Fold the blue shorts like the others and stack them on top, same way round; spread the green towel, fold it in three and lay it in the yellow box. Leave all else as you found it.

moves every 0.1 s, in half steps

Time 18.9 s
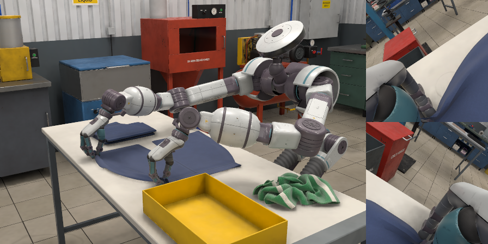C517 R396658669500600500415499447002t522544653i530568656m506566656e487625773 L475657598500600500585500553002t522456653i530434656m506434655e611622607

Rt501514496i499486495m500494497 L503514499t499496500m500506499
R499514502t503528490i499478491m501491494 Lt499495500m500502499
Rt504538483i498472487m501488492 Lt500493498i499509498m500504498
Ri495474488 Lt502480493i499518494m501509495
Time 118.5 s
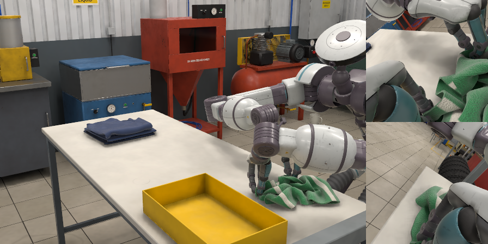C517 R597657600506599491553490416000t521542655i532561654m505561655e537625728 L561655571500600500514500401000t521453654i532437655m506437654e669616539

R497484500 L497480500
R499478501501500501500 L499476501500498500500
R499472504501500501500 L497474503500498500500
R500470503503500503500 L495472503500496500500
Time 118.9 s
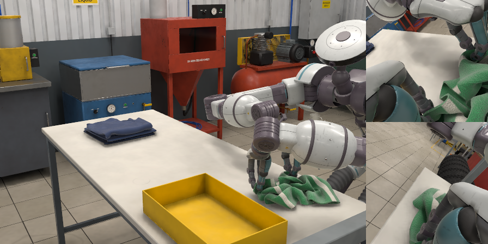C517 R597653600505600493553491416000t521542655i532561654m505560655e537622727 L561650571500600500516500401000t521453654i532437655m506438654e669614539

R497466503 L492468503500496500500e494480500
R497462503503500503500 L492466503500496500500e494478500
R495456506 L488460505501494501500e490482502
R495450509504500501500 L485454508501492501500e490478502
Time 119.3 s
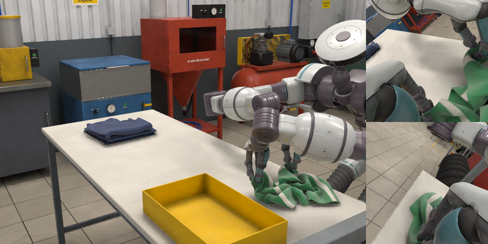C517 R596645601503600494553494415000t521542655i532561654m505560655e536617726 L559643572500600501519501402000t521453654i532437655m506438654e667610539

R492444512504500501500 L478450513501492501500
R491440516504498501500e496458502 L473446516501490501500
R488436519503500503500e496454507 L464442519503490500500
R487434523503500503500e498456509 L460438521503490500500
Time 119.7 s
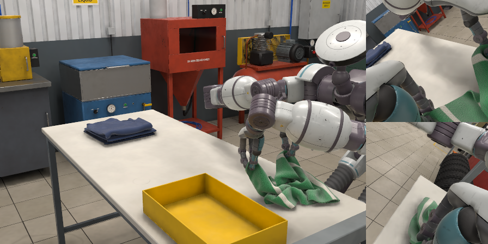C517 R594632604502600497553496415000t521542655i532561654m505560655e535608727 L553631575500600502526502403000t521452654i532437655m506438654e663605540

R486432525504500501500e498460511 L459436522501490501500
R485432526504500501500e499458510 L457438524501490501500
R485434526503500503500 L456438522501490501500
R483436528503500503500 L453440523500490500500
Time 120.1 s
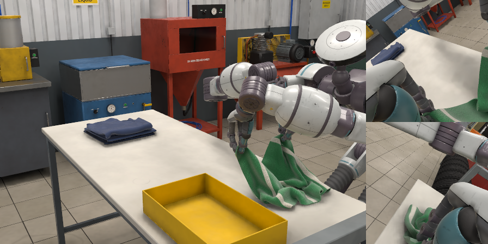C517 R591618610500600499553499415000t521542655i532561654m505560655e535600730 L544618580499600504533504406000t521452654i532437655m506438654e654598545

R481438534504500501500 L452442524500488500500
R478442537 L449444524500488503500
R477444538501500501500e500470530 L447444523500488503500
R477446541503500503500e502468531 L446444524501488501500e454456534
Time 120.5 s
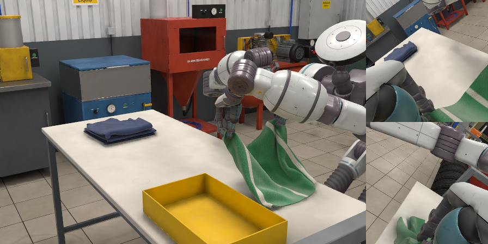C517 R587606618500600500553501415000t521542655i532561654m505560654e535594735 L534606585499600504541504409000t521452654i532437655m506437654e645591551

R474446544e502474531 L446446524500488500500
R474446544e503476530 L443448525499488501500
R474450544503500500500e503474532 L445450523500490503500
R476452542 L446454522500490503500
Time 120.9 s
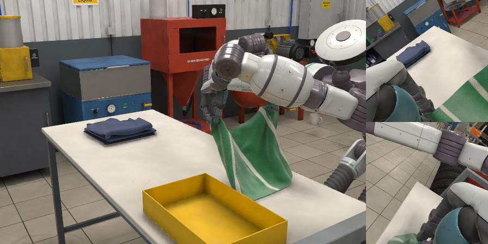C517 R582594627499600502553502415000t521542655i532561654m505560654e535589742 L522594590498600505548505412000t521452654i532437655m506437654e635582560

R478456540504500501500 L449456519499488501500
R479458535 L450458517499488501500
R482460532 L454460518499490501500
R482462532 L456464517499490501500
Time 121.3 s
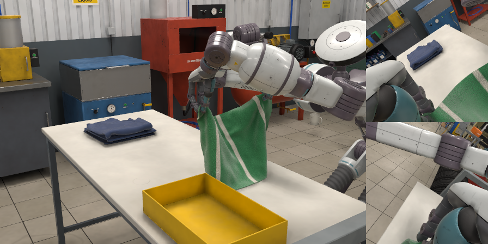C517 R577585635498600503553503415000t521542655i532561654m505560654e536586748 L512585594498600505555505416000t521452653i532437655m506437654e626575571

R485466529 L457466515499492501500
R486468528 L461468514499492501500
R486470525 L465472512500492500500
R487472523e504486520 L467472510500492500500
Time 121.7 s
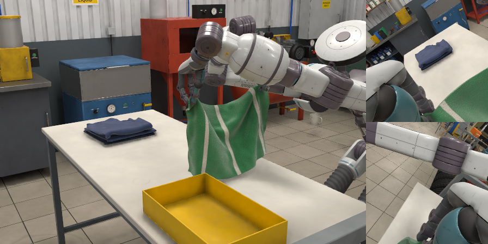C517 R574579641498600503553503415000t521542655i532561654m505560654e537584751 L503579596497600505560505420000t521452653i532437655m506437654e618569583

R489476522e504486520 L468476509499492501500
R490478520 L469478510499494501500
R491482519 L471480506499494501500
R492482515 L475484507497494500500e461460613
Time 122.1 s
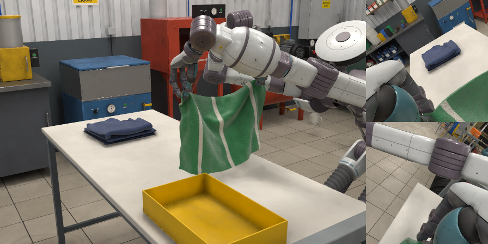C517 R572574645498600503553504415000t521542655i532561654m505560654e537581754 L497574598497600505563506423000t521452653i532437655m506437654e611563599

R495490509 L489490506e473472581
Le491488535
R501500499
hold
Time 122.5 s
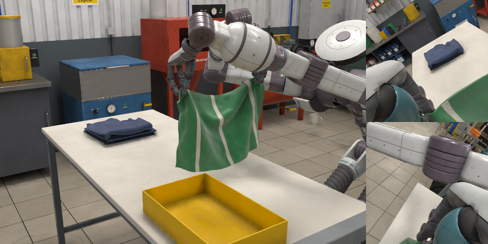C517 R571573647498600503553504415000t521542655i532561654m505560654e538581755 L495572599497600504565505424000t521452653i532437655m506437654e608559609

hold
hold
hold
R500498503
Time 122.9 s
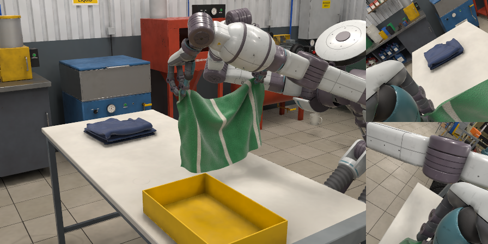C517 R571573647498600503553504415000t521542655i532561654m505560654e538581755 L495572599497600504565505424000t521452653i532437655m506437654e608559609

hold
R500500500
hold
hold
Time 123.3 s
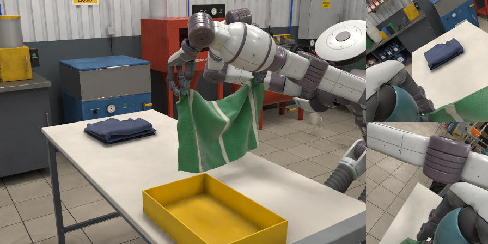C517 R571572647498600503553504415000t521542655i532561654m505560654e538581755 L495572599497600504565505424000t521452653i532437655m506437654e608559609

hold
hold
hold
hold
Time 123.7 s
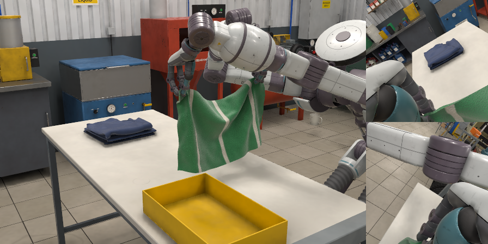C517 R571572647498600503553504415000t521542655i532561654m505560654e538581755 L495572599497600504565505424000t521452653i532437655m506437654e608559609

hold
hold
hold
hold
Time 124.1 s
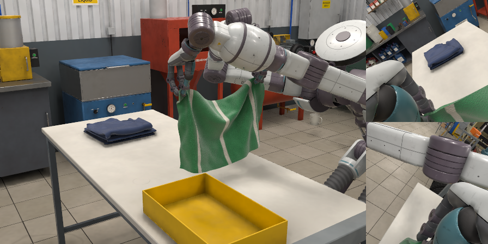C517 R571572647498600503553504415000t521542655i532561654m505560654e538581755 L495572599497600504565505424000t521452653i532437655m506437654e608559609

hold
hold
hold
hold
